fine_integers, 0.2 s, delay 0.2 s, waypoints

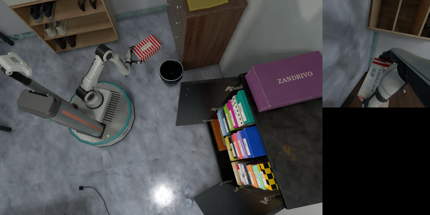R 672 -186 235, 69 -54 -48, 62 78 0, 136, tips 23 -18 172, 30 153 173, 6 152 174, -17 158 167, -40 148 145. Base. Camera -288 -787 1987, 26 12 -96, 27 -96 -5
67216,-18615,23486,6931,19797,-4052,13630,2269,-1782,17212,3046,15316,17294,602,15229,17378,-1739,15822,16658,-3971,14833,14504,0,0,0

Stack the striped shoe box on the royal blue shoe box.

56907,-27065,30642,6685,19776,-4042,13477,1609,524,17512,2892,13098,17872,540,14624,17476,-1632,15313,16867,-3928,14912,14497,-12,-2,5
